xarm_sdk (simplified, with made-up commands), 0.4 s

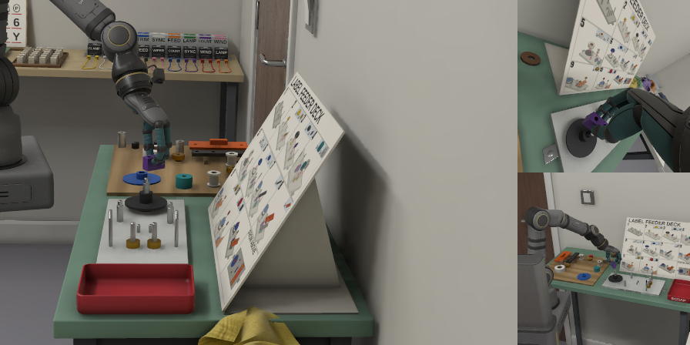R 325 -306 105, 0 0 -100, 27 -96 0, 12, tips 12 27 104, 21 50 106, 6 51 105. Base. Camera -42 -1750 541, 35 89 -29, 93 -35 5
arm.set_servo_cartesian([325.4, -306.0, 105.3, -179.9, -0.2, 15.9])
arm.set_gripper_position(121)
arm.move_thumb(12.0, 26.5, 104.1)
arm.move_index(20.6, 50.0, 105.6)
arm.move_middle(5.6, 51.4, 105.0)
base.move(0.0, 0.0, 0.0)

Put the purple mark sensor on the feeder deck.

arm.set_servo_cartesian([294.2, -386.6, 100.5, -180.3, 0.1, -4.4])
arm.set_gripper_position(0)
arm.move_thumb(12.8, 36.6, 101.1)
arm.move_index(19.4, 44.1, 103.7)
arm.move_middle(5.2, 46.5, 103.1)
base.move(0.0, 0.1, 0.0)
